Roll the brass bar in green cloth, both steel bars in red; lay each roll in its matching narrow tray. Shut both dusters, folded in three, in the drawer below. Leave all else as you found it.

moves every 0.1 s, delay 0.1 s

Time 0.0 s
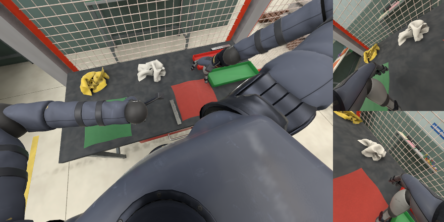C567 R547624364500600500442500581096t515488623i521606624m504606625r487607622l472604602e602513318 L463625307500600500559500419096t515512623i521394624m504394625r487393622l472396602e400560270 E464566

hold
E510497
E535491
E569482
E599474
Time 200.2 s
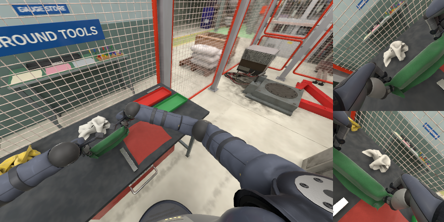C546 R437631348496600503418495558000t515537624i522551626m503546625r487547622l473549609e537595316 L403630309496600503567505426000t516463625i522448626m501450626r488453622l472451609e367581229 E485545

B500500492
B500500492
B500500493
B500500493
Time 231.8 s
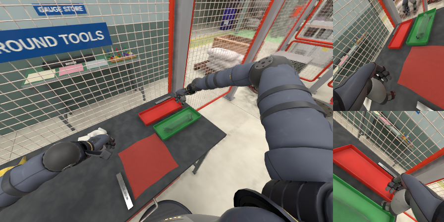C546 R524628400500600500439500579030t515524624i521569625m504569625r487570622l473572609e575536325 L434621306500600500497500400030t515476624i521431625m504430626r487430622l473428609e369585233 E485545

R508500498500501500500 L504499502500501500500
R504500499
hold
hold
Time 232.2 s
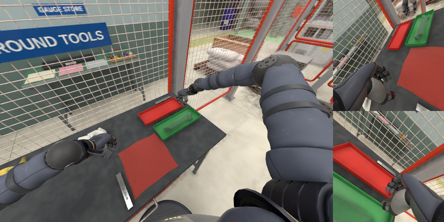C546 R526628399500600500440500580030t515524624i521569625m504569625r487570622l473572609e576535325 L435621307500600500496500400030t515476624i521431625m504430626r487430622l473428609e370586234 E485545

hold
hold
Re505504499
hold
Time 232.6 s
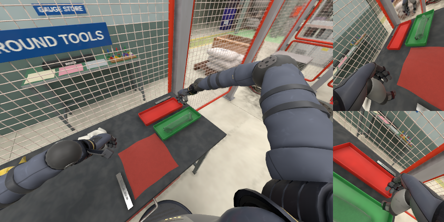C546 R526628399500600500440500580030t515524624i521569625m504569625r487570622l473572609e577536325 L435621307500600500496500400030t515476624i521431625m504430626r487430622l473428609e370586234 E485545

hold
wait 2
R499499500
R498499500501499501500
R495498501502498502500
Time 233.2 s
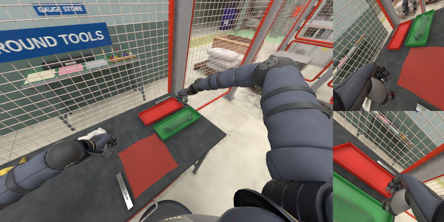C546 R525628399500600500439499580030t515524624i521569625m504569625r487570622l473572609e577537325 L435621307500600500496500400030t515476624i521431625m504430626r487430622l473428609e370586234 E485545

R492498501503497504500
R489497501504497505500
R487496502506497505500e501502500
R485494504508496506500e499502501
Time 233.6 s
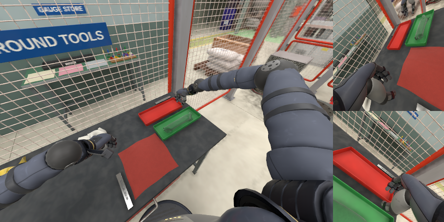C546 R521627400493600506436491577030t515524624i521569625m504569625r487570622l473572609e579539325 L435621307500600500496500400030t515476624i521431625m504430626r487430622l473428609e370586234 E485545

R485492505509496506500e502504500
R486491506509497506500e504507500
R487490508511499506500e505507499
R490490510512501506500
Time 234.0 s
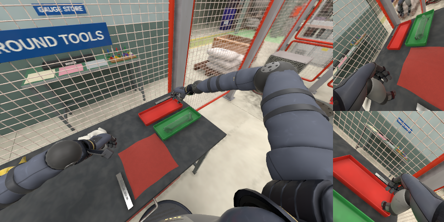C546 R515624403485597517434477572030t515524624i521569625m504569625r487570622l473572609e579540325 L435621307500600500496500400030t515476624i521431625m504430626r487430622l473428609e370586234 E485545

R493489512512503504500e505508499
R498489513512505502500e505508499
R503491515513507500500e504510500
R509494514510509497500e505509499
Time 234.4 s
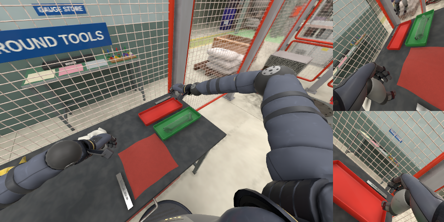C546 R512619409480592535439461568030t515524624i521569625m504569625r487570622l473572609e581543324 L435621307500600500496500400030t515476624i521431625m504430626r487430622l473428609e370586234 E485545

R513497511508510494500e506508498
R518503507505511492500e507511498
R521507504502511490500e506510498
R523510500498510488500e505508498
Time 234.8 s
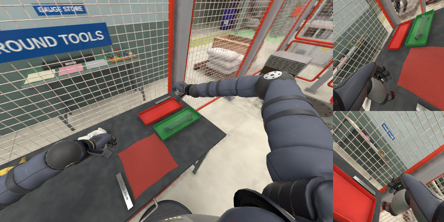C546 R519618414496588548447458573030t515524624i521569625m504569625r487570622l473572609e584548324 L435621307500600500496500400030t515476624i521431625m504430626r487430622l473428609e370586234 E485545

R523514494494509486500e505509498
R522516488491507486500e505508498
R520516484488505487500e505506498
R515514482485503490500e504507498
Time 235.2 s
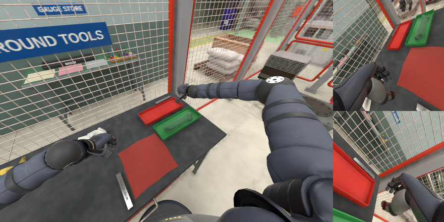C546 R530624410520590538450476583030t515524624i521569625m504569625r487570622l473572609e587552322 L435621307500600500496500400030t515476624i521431625m504430626r487430622l473428609e370586234 E485545

R507511482484500495500e504507498
R500505486485498500500e503506498
R496499489487497504500e505506497
R493494492489496507500e504506498
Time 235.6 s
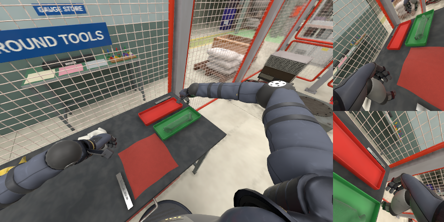C546 R533629403525596516449499586030t515524624i521569625m504569625r487570622l473572609e588556321 L435621307500600500496500400030t515476624i521431625m504430626r487430622l473428609e370586234 E485545

R490493494491496508500e503505498
R489490496493496509500e503505498
R490490496494496509500 L500500500
R492490497496497508500
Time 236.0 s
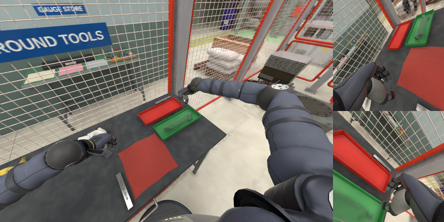C546 R528625399512599505443503582030t515524624i521569625m504569625r487570622l473572609e590557321 L435621307500600500496500400030t515476624i521431625m504430626r487430622l473428609e370586234 E485545

R494491499497497507500
R495493499497497506500
R496494499498498504500
R498497500499499502500
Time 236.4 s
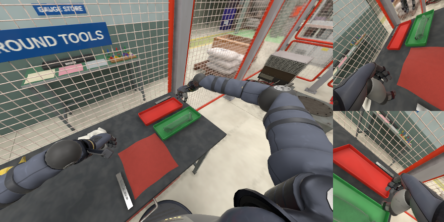C546 R525621399502600501439501580030t515524624i521569625m504569625r487570622l473572609e590557321 L435620307500600500496500400030t515476624i521431625m504430626r487430622l473428609e370586234 E485545

R499499500500500501500
hold
hold
R501499500
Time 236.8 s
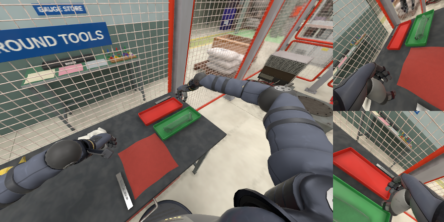C546 R524621399500600500439500579030t515524624i521569625m504569625r487570622l473572609e590557320 L435620307500600500496500400030t515476624i521431625m504430626r487430622l473428609e370586234 E485545

hold
R501500500 B500500501
R501500499 L499500499 B500500503
R502500499 L498500499 B500500504
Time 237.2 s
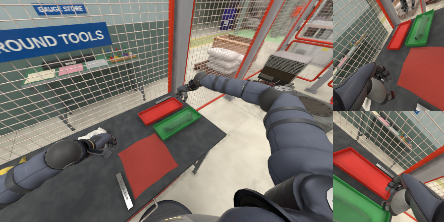C546 R525621399500600500439500579030t515524624i521569625m504569625r487570622l473572609e591557320 L435620307500600500496500400030t515476624i521431625m504430626r487430622l473428609e370586234 E485545

R502500500500501500500 L498500498500499500500 B500500505
R504500499 B500500506
R506500499 L499500499 B500500507
R507500499500501500500 L498499499 B500500508
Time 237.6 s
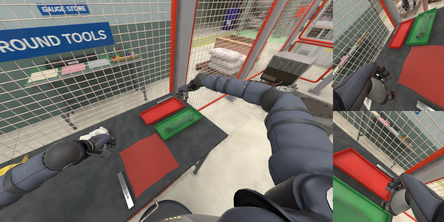C546 R527621398500600500440500580030t515524624i521569625m504569625r487570622l473572609e592557320 L434621306500600499497499400030t515476624i521431625m504430626r487430622l473428609e369585233 E485545

R508500499 B500500509
R509500498500502500500 L499500499500499500500 B500500510
R510500498 L499500499 B500500510
R512499498500502500500 L499500499 B500500511
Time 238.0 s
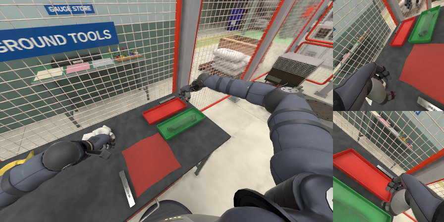C546 R530621398500600500442500581030t515524624i521569625m504569625r487570622l473572609e595557318 L434620306500600499497499400030t515476624i521431625m504430626r487430622l473428609e369585233 E485545

R514499498500502500500 L499500499 B500500513
R514500497500502500500 L498500498 B500500514
R515500497500503500500 L498500498500499500500 B500500514
R516500497500503500500 B500500515
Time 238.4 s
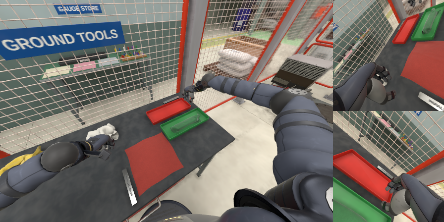C546 R537621397500600500445500583030t515524624i521569625m504569625r487570622l473572609e599557315 L433621305500600499498499400030t515476624i521431625m504430626r487430622l473428609e369584232 E485545

R518500496500502500500 L499500499 B500500516
R518500496500502500500 B500500517
R519500495500503500500 L499499499 B500500518
R520500494500504500500 L499500499 B500500518
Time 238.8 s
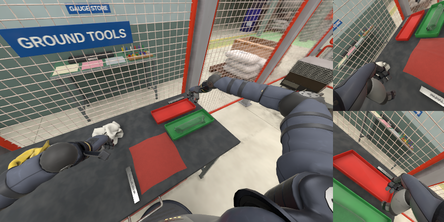C546 R544621395500600500448500585030t515524624i521569625m504569625r487570622l473572609e604557311 L432620305500600499498499400030t515476624i521431625m504430626r487430622l473428609e368584232 E485545

R521500495500504500500 L499500499 B500500519
R522500494500503500500 L499500499500499500500 B500500520
R523500493500503500500 L499500499 B500500520
R524499493500504500500 L499500499 B500500520
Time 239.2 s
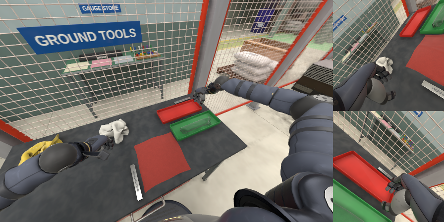C546 R555621392500600501453500588030t515524624i521569625m504569625r487570622l473572609e610557306 L432620304500600499499499400030t515476624i521431625m504430626r487430622l473428609e368584230 E485545

R524499492499504500500 L499500499 B500500522
R524500492499504500500 L499500499 B500500523
R524500491500504500500 L499500499 B500500522
R526500490500504500500e513496484 B500500522
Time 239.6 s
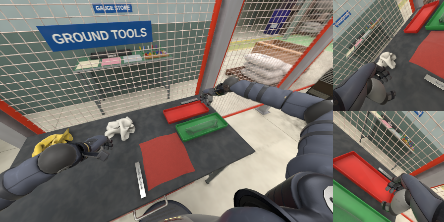C546 R566621388500600500459500591030t515524624i521569625m504569625r487570622l473572609e616556299 L432620304500600499499499400030t515476624i521431625m504430626r487430622l473428609e368584230 E485545

R527500489500505500500e513494483 B500500523
R526500489500505500500 L499500499 B500500524
R526500489500504500500 L499500499500499500500 B500500524
R526500488500504500500 B500500524
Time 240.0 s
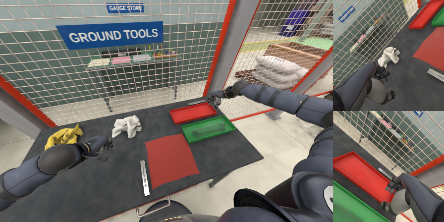C546 R578621384500600500465500594030t515524624i521569625m504569625r487570622l473572609e622555292 L431621304500600499500499400030t515476624i521431625m504430626r487430622l473428609e368584229 E485545

R527500487500505500500 B499500524
R527500486500505500500 B499500524
R527500485500505500500 L499499499 B500500525
R527500486499505500500 B500500525
